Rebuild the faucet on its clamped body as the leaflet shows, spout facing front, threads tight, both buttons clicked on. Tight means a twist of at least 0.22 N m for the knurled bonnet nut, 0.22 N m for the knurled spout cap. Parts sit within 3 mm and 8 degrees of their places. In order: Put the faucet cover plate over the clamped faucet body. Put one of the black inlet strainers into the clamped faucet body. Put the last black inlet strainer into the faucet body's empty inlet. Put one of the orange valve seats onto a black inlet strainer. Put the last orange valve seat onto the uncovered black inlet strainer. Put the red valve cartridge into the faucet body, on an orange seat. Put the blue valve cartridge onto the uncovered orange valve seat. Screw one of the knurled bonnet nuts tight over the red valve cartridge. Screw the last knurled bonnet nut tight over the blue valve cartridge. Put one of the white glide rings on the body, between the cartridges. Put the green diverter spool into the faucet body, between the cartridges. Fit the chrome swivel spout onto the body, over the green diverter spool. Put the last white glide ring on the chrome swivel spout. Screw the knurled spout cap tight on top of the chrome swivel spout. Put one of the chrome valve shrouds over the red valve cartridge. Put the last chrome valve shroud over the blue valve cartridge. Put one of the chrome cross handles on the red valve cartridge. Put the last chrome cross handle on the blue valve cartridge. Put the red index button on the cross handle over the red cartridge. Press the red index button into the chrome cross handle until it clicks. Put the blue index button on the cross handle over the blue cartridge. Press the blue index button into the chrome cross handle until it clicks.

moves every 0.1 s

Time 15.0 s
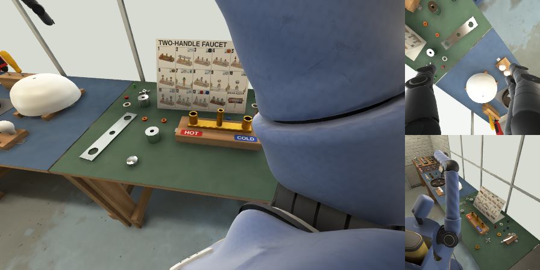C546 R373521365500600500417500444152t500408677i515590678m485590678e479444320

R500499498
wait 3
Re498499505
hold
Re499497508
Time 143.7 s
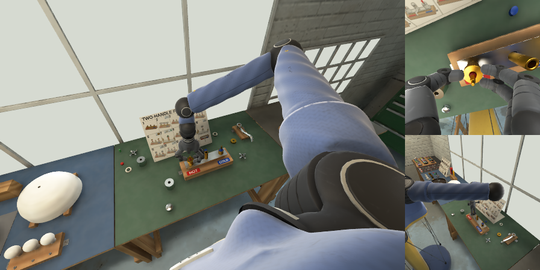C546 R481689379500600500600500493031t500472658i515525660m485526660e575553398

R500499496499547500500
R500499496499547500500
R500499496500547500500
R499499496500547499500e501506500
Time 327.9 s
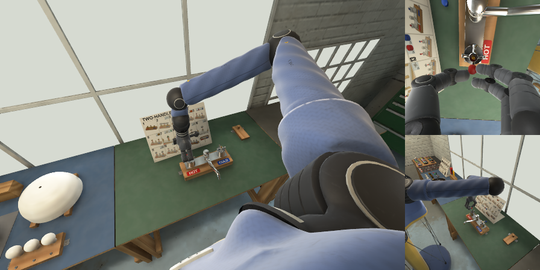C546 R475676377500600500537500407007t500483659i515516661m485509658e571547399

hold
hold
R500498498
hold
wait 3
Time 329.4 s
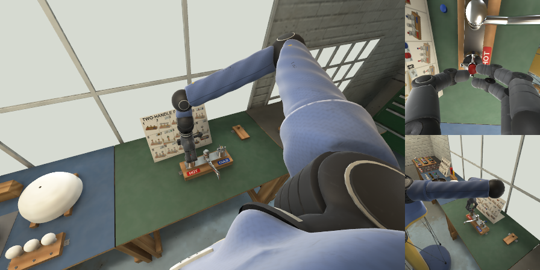C546 R479680378500600500538500407007t500483659i515516661m485509658e575549398

R500502499
hold
hold
hold
Rt500502499i500497498
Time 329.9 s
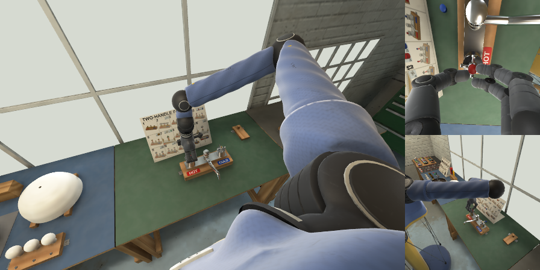C546 R479680378500600500537500407007t500483659i515516661m485509658e575549398

Rt500501500i500499500
Rt500498500i500502500m500502500
Rt500497500i500503500m500503500
Rt500495500i500505500m500507500
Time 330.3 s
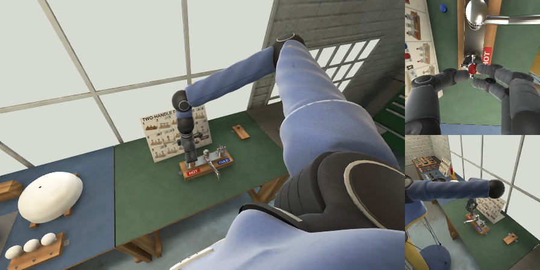C546 R479680378500600500537500407009t500482659i515517661m485510658e575549398

Rt500497500i500503500m500508501
Rt500499500
Ri500500499m500504501
R500496499i500499499m500502501
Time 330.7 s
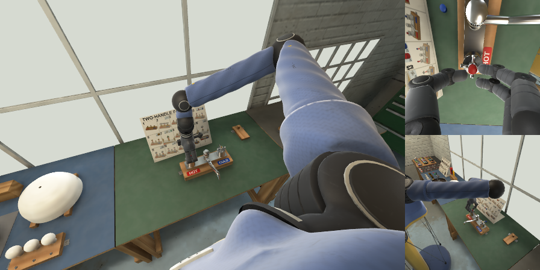C546 R479680378500600500537500407017t500479659i515520661m485518659e575549398

R501492500
R502492501
R504495502
R504497503
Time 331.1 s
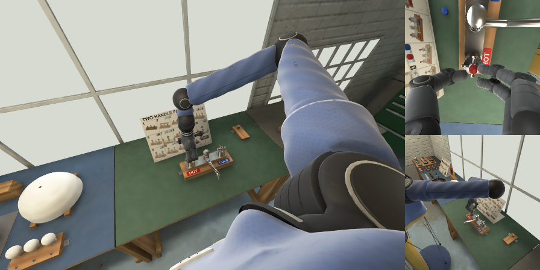C546 R480678379500600500537500407017t500479659i515519660m485519660e577548398

hold
hold
hold
Rt500505500i500495500m500495500
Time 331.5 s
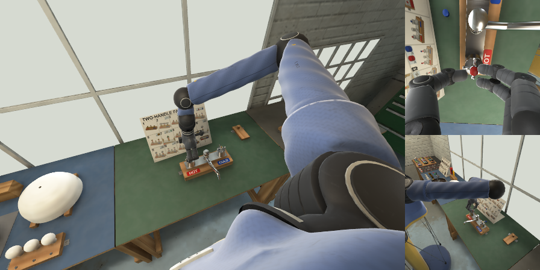C546 R481678380500600500537500407017t500479659i515519660m485519660e578548397

hold
Rt500505500i500495500m500495500
Rt500504500i500495500m500495500
Rt500503500i500495500m500495500
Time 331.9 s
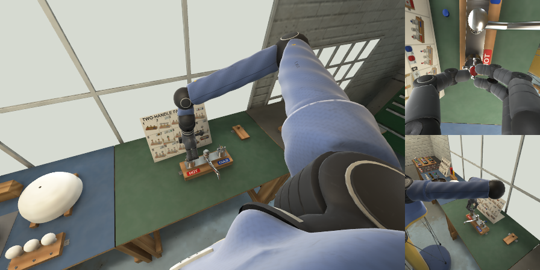C546 R481678380500600500537500407006t500485659i515513660m485513660e578548398

Rt500504500i500495500m500495500
Rt500504500i500495500m500495500
Rt500504500
R500500498t500501499i500498499m500499499
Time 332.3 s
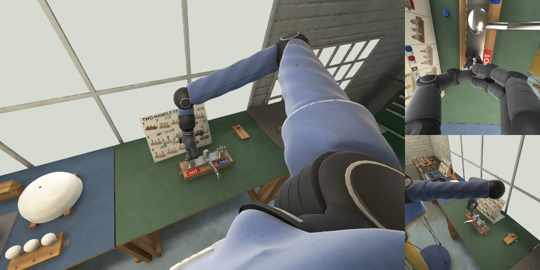C546 R481678380500600500537500407000t500490659i515507660m485507660e578548398

R500503498t500506496i500494497m500495497
R500505499t500511492i500490494m500490494
R499506499t500514490i500488493m500488493
R499506498t500509494i500492496m500492496
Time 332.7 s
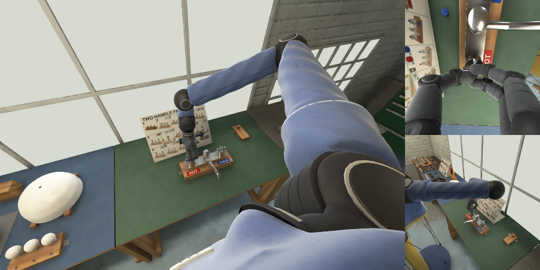C546 R481680380500600500537500407000t500494655i515503658m485503657e577550398

R500508497t500505498i500496498m500496498e500504500
R500511497t500509496i500492496m500492497e499506500
R500513497t500511495i500491495m500491496e500508501
R501514497e499508501
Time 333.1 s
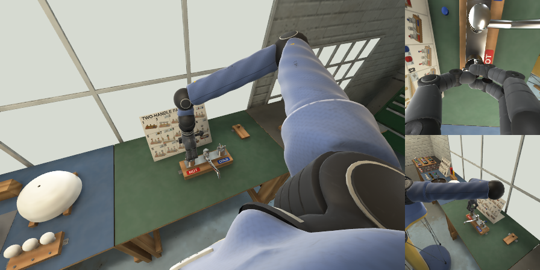C546 R480680381499600500538500407000t500494653i515503657m485503656e577549399

R501515497
hold
hold
hold
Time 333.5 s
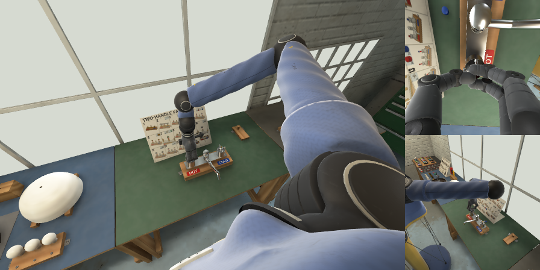C546 R480682382499600500538500407000t500495652i515502655m485502654e577550399

hold
R501507496t500508499i500494498m500494499
R501500496t500498503i500504502m500504503
R501495496t500487505i500513503m500514504
R501490496t500483506i500513503m500514504
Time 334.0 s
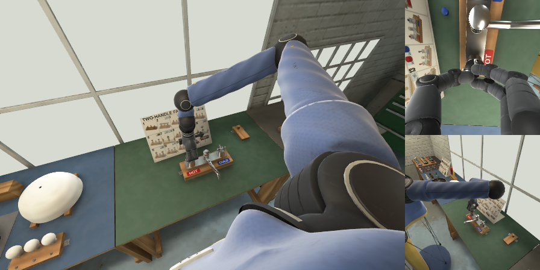C546 R481680380500600500537500407000t500488656i515510658m485510658e577550398

R499489495i500514503m500514503
R498491493t500493502
R497495493
R496498494
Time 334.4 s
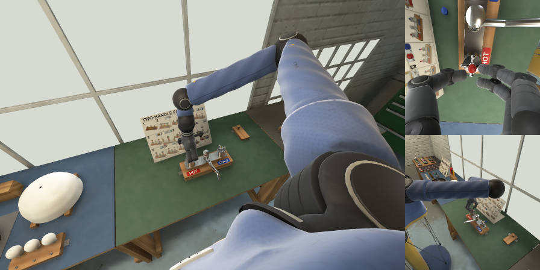C546 R480678378500600500537500407020t500478659i515520660m485520660e577548398

R498500496m500501500
R499501498
R500503499
R500505499
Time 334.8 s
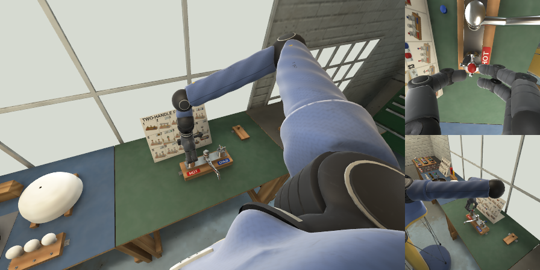C546 R480679378500600500538500407021t500477659i515520660m485521660e576549398

R500505498
R500504498
hold
hold
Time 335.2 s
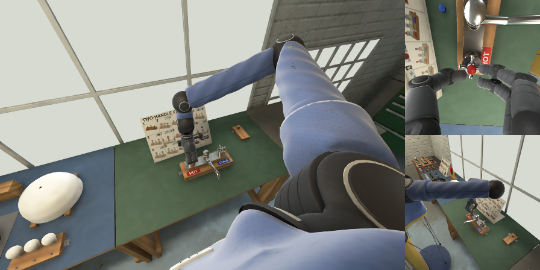C546 R480681378500600500538500407021t500477659i515520660m485521660e576550398

hold
Rt500506500i500495500m500495500
hold
Ri500495500m500495500
Rt500499500i500495500m500495500
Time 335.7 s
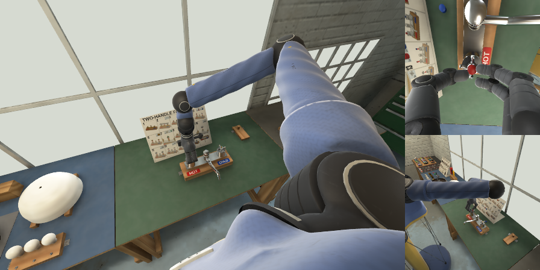C546 R480681378500600500537500407011t500482659i515515660m485516660e576550398

Ri500495500m500495500
Ri500495500m500495500
Ri500500499m500495500
Rm500495500
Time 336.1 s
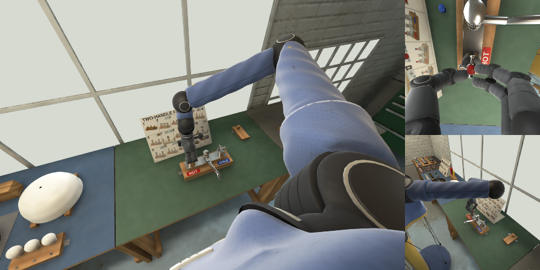C546 R480681378500600500537500407009t500480659i515513661m485510660e576550398

Rt500503499i500497499m500500499
Rt500504498i500496499m500501499
hold
Ri500495498m500499500
Rm500499500
R499497499
R499496499
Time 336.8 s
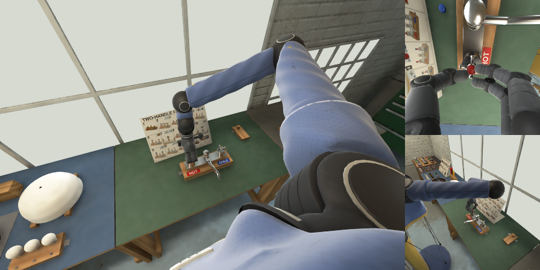C546 R480681378500600500537500407007t500481659i515514661m485509659e576550398

R500496498
R500495498
hold
R499496499t500504498i500495497m500499500
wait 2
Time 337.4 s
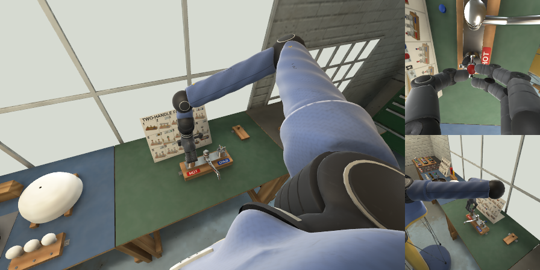C546 R480680378500600500537500407007t500482660i515513662m485508659e576550398

Rt500502499i500497499
Rt500499500i500500499m500501500
Rt500498500i500501500m500502500
Rt500496499i500503499m500504500
Rt500495499i500504499m500505500
Rt500495499i500508498m500510500
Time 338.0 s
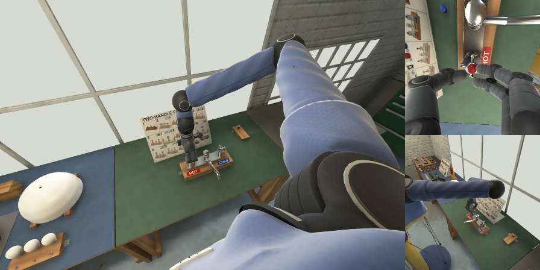C546 R479680378500600500537500407015t500477659i515517661m485512659e576550398

Rt500499500i500506499m500509501
Rt500501500i500503500
Ri500500499
hold
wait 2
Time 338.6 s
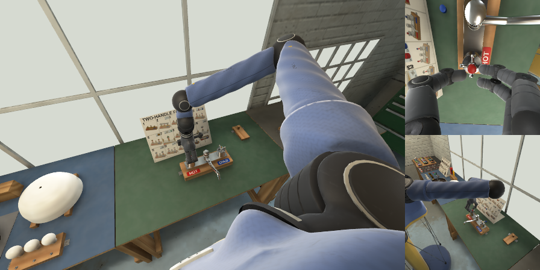C546 R480680378500600500537500407021t500477659i515521660m485520660e576550398

R501490500500502500500t500498499i500503500m500503500
R503481503500505500500e510490497
R507481511500512500500i500502500e515489495
R512487519500520500500e520496494
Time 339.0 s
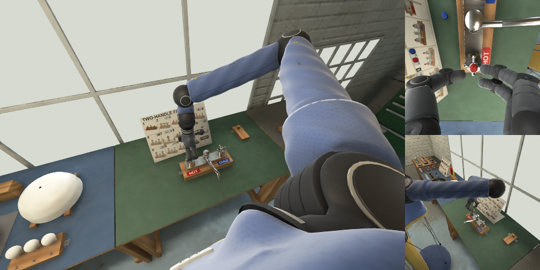C546 R481673381500600500528500404025t500475658i515523660m485523660e579545397

R518499529500528500500e526506493
R521510537500535500500e526510493
R523519539500538500500e523514493
R523519540501539500500e520512494
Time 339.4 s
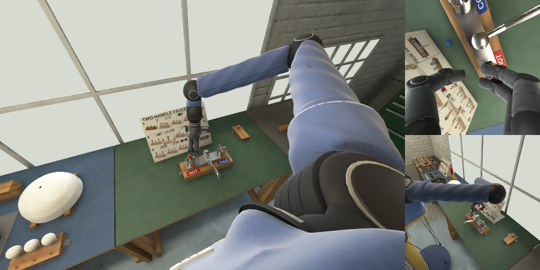C546 R490678396500600499479499402025t500475658i515523660m485523660e589549394

R524522540501539500500e517514494
R523525539501538500500
R520532532501532500500
R515535525501525500500
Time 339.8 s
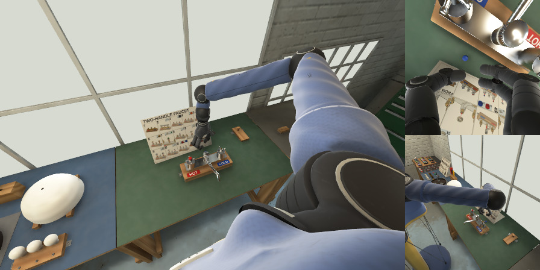C546 R500694413500600499430500428025t500475658i515523660m485523660e595559392

R509534515501515500500
R504530507501507500500e494514502
R500521501
R499511498501501500500
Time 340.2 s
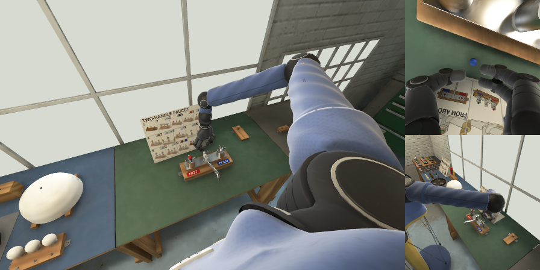C546 R502705418500600499420500440025t500475658i515523660m485523660e592563392

R500503498
hold
hold
hold
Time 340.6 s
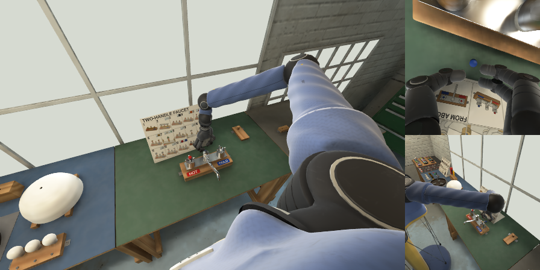C546 R503706418500600500420500440025t500475658i515523660m485523660e592564393

hold
R499508496
R500516493
R500517495
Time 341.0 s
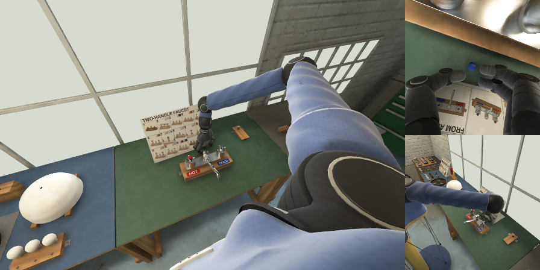C546 R503711416500600500420500440025t500475658i515523660m485523660e591566393

R500512498
R500506498
hold
hold
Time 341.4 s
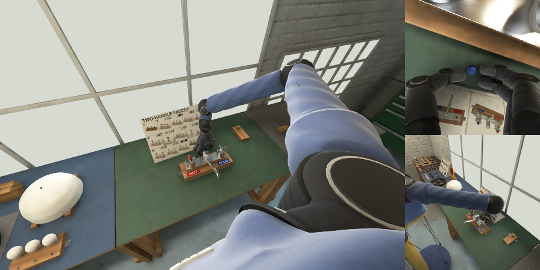C546 R503714416500600500420500440025t500475658i515523660m485523660e591568393

hold
Rt500505500i500496500m500496500
Rt500506500i500495500m500495500
Rm500495500
Rt500503500i500495500m500495500
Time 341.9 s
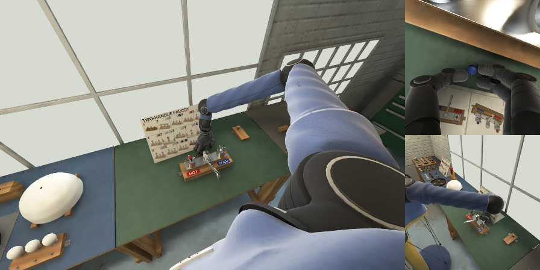C546 R503714416500600500420500440016t500481658i515519660m485519660e591568393

Rt500502500i500495500m500495500
Rt500503500i500495500m500495500
Rt500503500i500495500m500495500
Rt500499500i500501500m500495500
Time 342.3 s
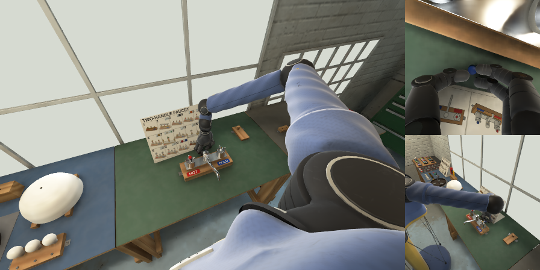C546 R503714416500600500420500440009t500482659i515515661m485513660e591568393

Ri500500499m500495500
Rt500501500i500499500m500500499
Rt500503499i500497499m500500499
Rt500505498i500496499m500499499
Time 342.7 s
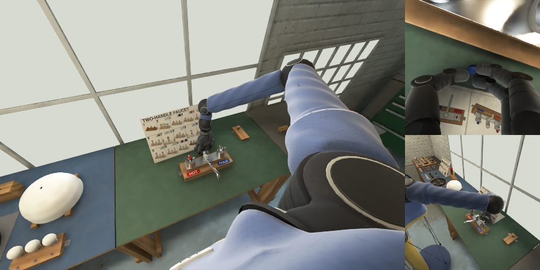C546 R503714416500600500420500440008t500482659i515515660m485510659e591568393

R500497499
R500488499500499500500i500495498
R500476498
R501460496500497500500i500494497m500499500e512481497
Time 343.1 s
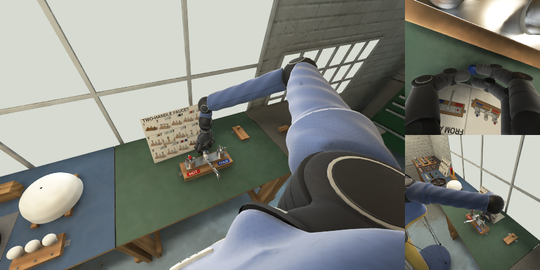C546 R503709416500600500420500440006t500483659i515515661m485509659e593566392

R504449494500493500500
R507445491500485500500
R511448485500478499500
R515458480500469499500
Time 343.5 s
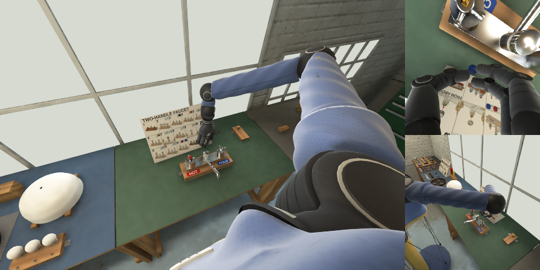C546 R506687412499600501435500424006t500483659i515515661m485508659e602556389

R518469477500462499500
R520477476500458499500e525487487
R520480475499458499500e524488487
R519484476499461499500e523494487
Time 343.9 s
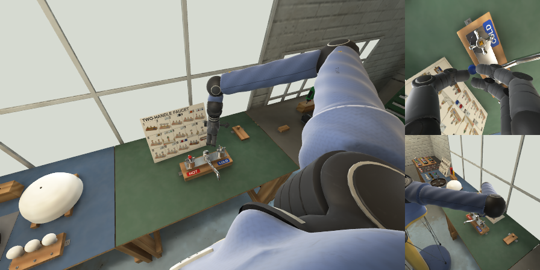C546 R514676403499600501490501400006t500483659i515515661m485508659e613550383

R517489479500465499500e521498488
R514497483500472499500e515501490
R509505487500480500500e510503494
R505509492499488500500
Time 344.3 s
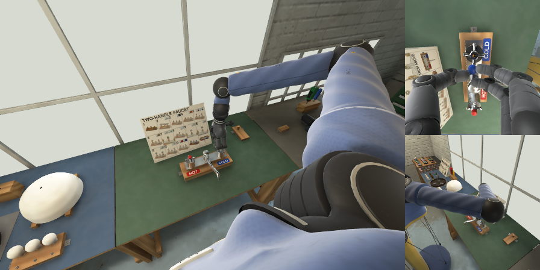C546 R520675396499600501533501406006t500483659i515515661m485508659e620551379

R502510497
R501508498500499499500
hold
R499498498
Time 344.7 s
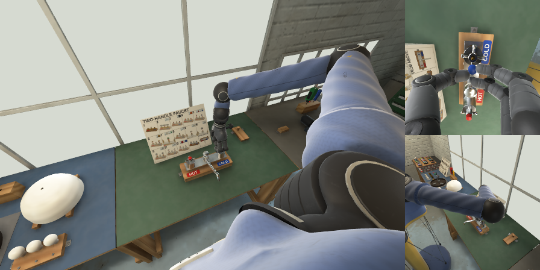C546 R521680395500600500538500407006t500483659i515515661m485508659e619553379

hold
hold
hold
hold
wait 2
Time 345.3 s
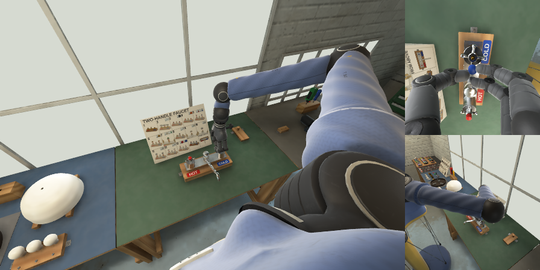C546 R521680395500600500537500407006t500483659i515515661m485508659e619553380

R505500501
R510501503
R511501503
R508501503
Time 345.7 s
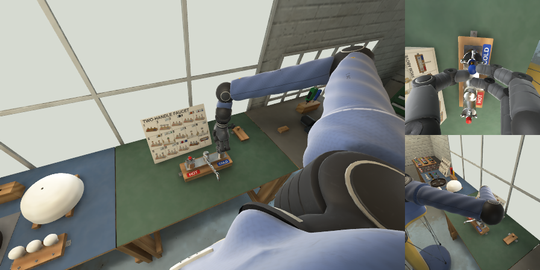C546 R524681396500600500537500407006t500483659i515515661m485508659e622553378

R504502501
R501503499
R499504499
R499504499
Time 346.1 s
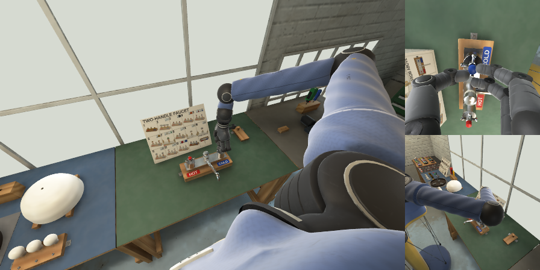C546 R525683397500600500537500407006t500483659i515516661m485508659e622554377

hold
hold
R500499498
hold
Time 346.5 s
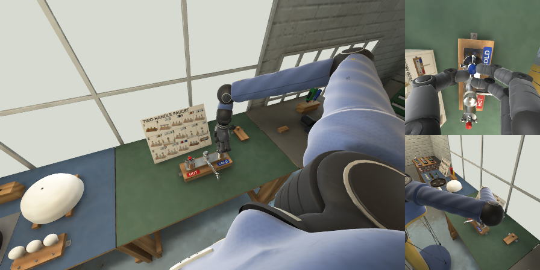C546 R525684397500600500537500407006t500483659i515515661m485508659e622554378

Rt500503499i500493496
hold
Rt500502499i500496498
Rt500500499i500500501
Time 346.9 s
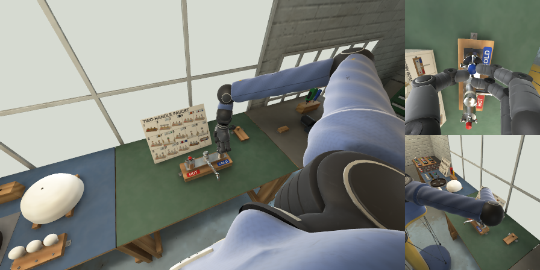C546 R525684397500600500537500407006t500483659i515515661m485508659e622555378

Rt500499499i500502500m500502500
Rt500497500i500504500m500503500
Rt500496500i500505500m500505500
Ri500503500m500509501
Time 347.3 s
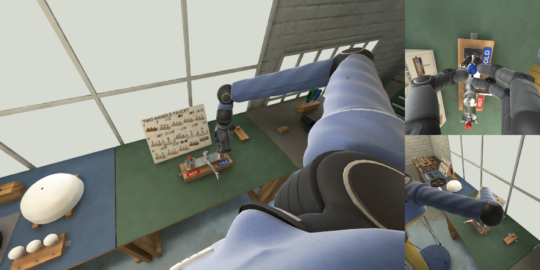C546 R525684397500600500537500407012t500480659i515518661m485511659e622555377

Rt500499500m500508501
Ri500500499
hold
Rm500501500
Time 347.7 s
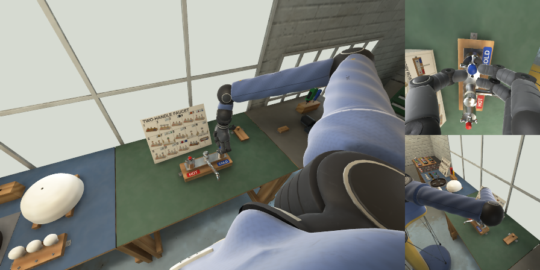C546 R525684397500600500537500407017t500479659i515519660m485518660e622555378

R500496499
R501492500
R502491501
R504494503
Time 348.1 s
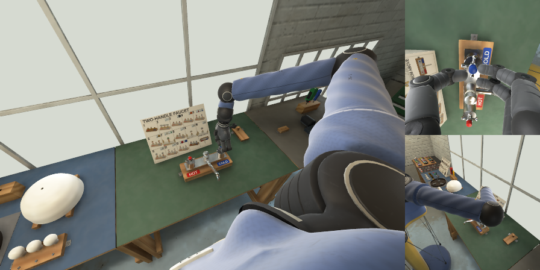C546 R526681398500600500537500407017t500479659i515519660m485519660e623554377

R503497503
hold
R500499499
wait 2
Rt500505500i500495500m500495500
